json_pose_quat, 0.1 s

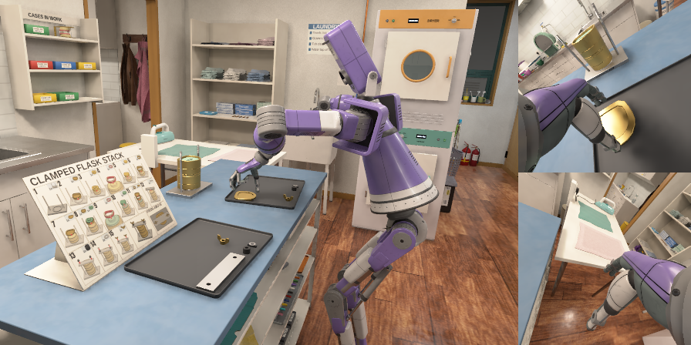R 507 -482 168, 1 2 -100, 95 -30 1, 96, tips 15 -9 124, 24 103 125, 6 103 125, -10 40 66. L 473 223 48, 0 0 -100, -92 -40 0, 84, tips 15 3 125, 24 -96 126, 6 -96 126, -10 -40 66. Base. Camera -267 1465 536, 46 -84 -28, -87 -49 4
{"right": {"position": [0.507, -0.482, 0.168], "rotation": [0.003, -0.807, -0.590, -0.010], "gripper": 0.096, "thumb": [0.015, -0.009, 0.124], "index": [0.024, 0.103, 0.125], "middle": [0.006, 0.103, 0.125], "ring": [-0.010, 0.040, 0.066]}, "left": {"position": [0.473, 0.223, 0.048], "rotation": [0.001, -0.836, 0.549, -0.002], "gripper": 0.084, "thumb": [0.015, 0.003, 0.125], "index": [0.024, -0.096, 0.126], "middle": [0.006, -0.096, 0.126], "ring": [-0.010, -0.040, 0.066]}, "base": [0.000, 0.000, 0.000]}

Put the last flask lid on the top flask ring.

{"left": {"position": [0.473, 0.223, 0.049], "rotation": [0.000, -0.836, 0.549, -0.001], "gripper": 0.095, "thumb": [0.015, 0.008, 0.124], "index": [0.024, -0.101, 0.125], "middle": [0.006, -0.103, 0.125]}}
